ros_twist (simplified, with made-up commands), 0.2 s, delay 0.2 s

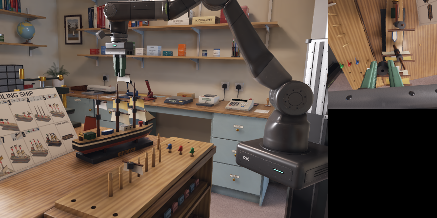R 485 -467 345, -2 0 -100, 34 -94 -1, 20. Base. Camera 928 543 403, -54 -82 -18, -84 54 3

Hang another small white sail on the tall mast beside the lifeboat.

twist: {linear: {x: -0.013, y: -0.082, z: -0.069}, angular: {x: -0.01, y: 0.01, z: -0.04}}
gripper: {position: 0.012}
cmd_vel: {linear: {x: 0.000, y: 0.000}, angular: {z: 0.00}}
